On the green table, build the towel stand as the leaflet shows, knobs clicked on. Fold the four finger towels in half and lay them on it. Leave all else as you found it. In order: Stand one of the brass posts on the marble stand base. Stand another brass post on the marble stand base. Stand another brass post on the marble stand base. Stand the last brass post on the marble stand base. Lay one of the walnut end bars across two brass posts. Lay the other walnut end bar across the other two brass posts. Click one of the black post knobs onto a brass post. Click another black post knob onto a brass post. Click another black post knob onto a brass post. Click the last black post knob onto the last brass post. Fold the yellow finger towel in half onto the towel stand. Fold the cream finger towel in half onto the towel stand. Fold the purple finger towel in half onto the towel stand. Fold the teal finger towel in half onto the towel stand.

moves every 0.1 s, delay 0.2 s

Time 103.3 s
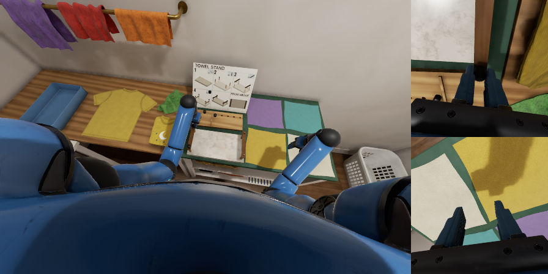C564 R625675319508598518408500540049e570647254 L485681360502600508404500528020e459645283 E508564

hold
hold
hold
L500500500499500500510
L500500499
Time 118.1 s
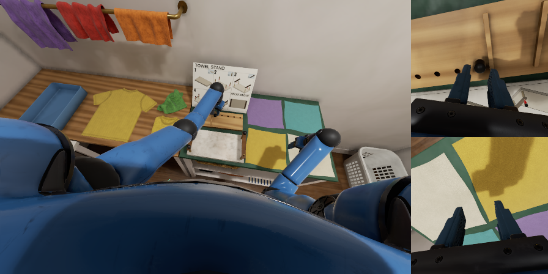C564 R625675319508598518408500540049e570647254 L520692391504600508412500547030e482618317 E508564

L499511500
L500508500
L500504500
hold
hold
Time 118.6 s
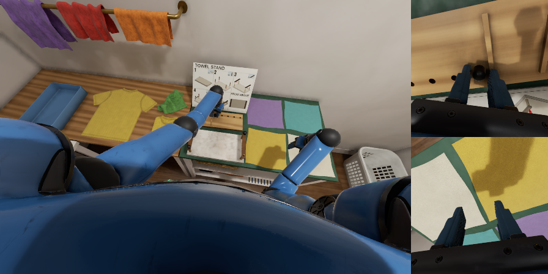C564 R625675319508598518408500540049e570647254 L520697391504600507412500548030e483616318 E508564

L500500499500500500470
hold
L500500500
hold
hold
hold
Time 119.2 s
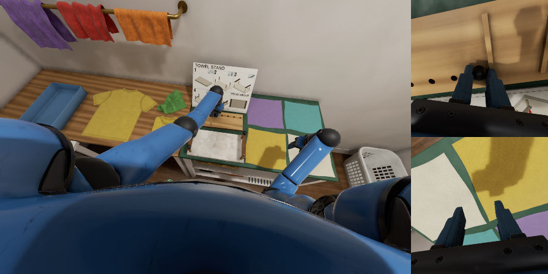C564 R625675319508598518408500540049e570647254 L520697391504600508412500548019e483616318 E508564

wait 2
L500498500
L500494500
L500489500
L500484499
L500480498
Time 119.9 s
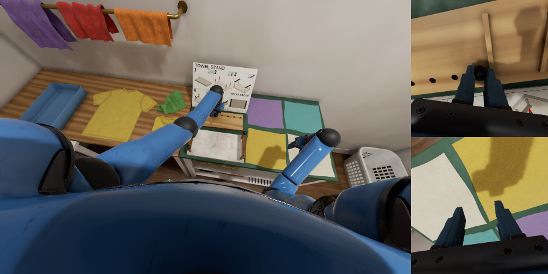C564 R625675319508598518408500540049e570647254 L520696391504600508412500548019e482617317 E508564

L501478494
L505478486
L508480477
L510482471
L511484468
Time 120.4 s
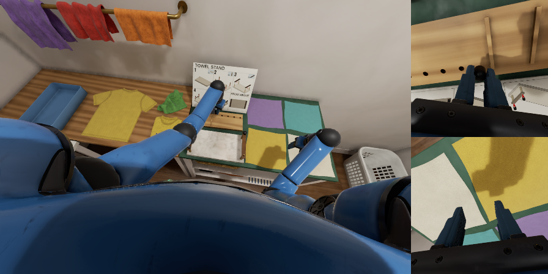C564 R625675319508598518408500540049e570647254 L521684387504600508412500548019e481624310 E508564

L513488467
L515492467
L517496468
L519498468
L519499467
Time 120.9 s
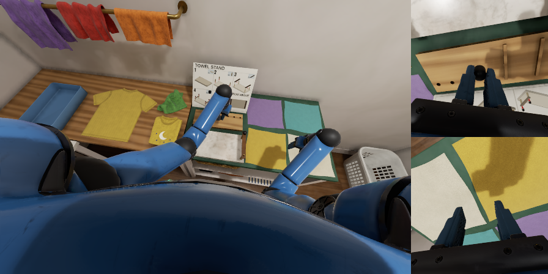C564 R625675319508598518408500540049e570647254 L529677369504600508412500548019e481632299 E508564

L519499467
L519498467
L519498467
L519498468
L519498468
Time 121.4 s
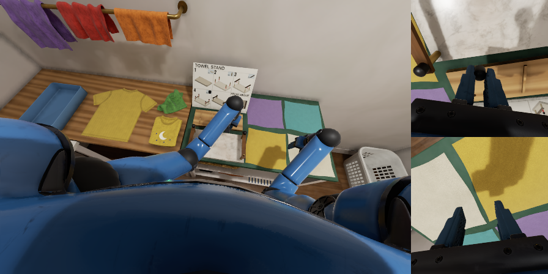C564 R625675319508598518408500540049e570647254 L539676351504600508412500548019e483636289 E508564

L519498468
L518499468
L518500467
L517499469
L515500472
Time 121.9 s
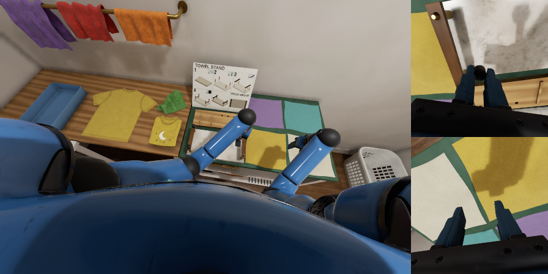C564 R625675319508598518408500540049e570647254 L550676332504600508412500548019e486638281 E508564

L513502475
L510502480500499500500
L508501485
L505501490
L503500494
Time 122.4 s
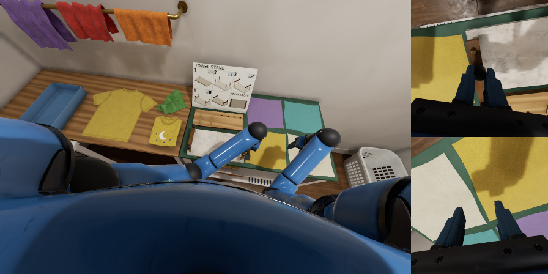C564 R625675319508598518408500540049e570647254 L558676318504600508412500547019e488639276 E508564

hold
hold
hold
L498501496
L496501493500501500500
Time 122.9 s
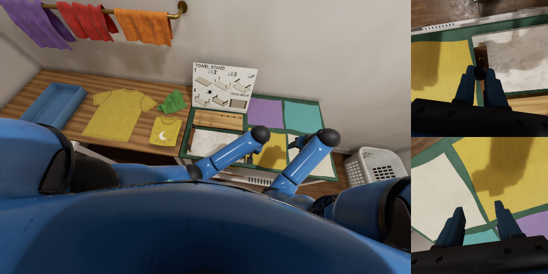C564 R625675319508598518408500540049e570647254 L558676316504600508412500547019e488639275 E508564

L495501492
L496501493
L498500496
L499500498
hold
